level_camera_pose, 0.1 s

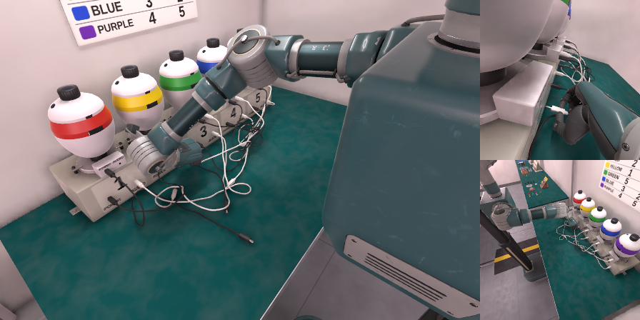R -183 505 635, -13 90 43, 72 -21 66, 0, tips 17 36 106, 19 55 109, 7 45 62, -10 43 56, -22 42 51. Base. Camera 538, -2 62 78, 100 3 0
R454626409487590543572479566000t500500500i500500500m500500500r500500500l500500500 B500500500

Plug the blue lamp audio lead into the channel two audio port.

R453626410487589543572479566000t504524483i505476482
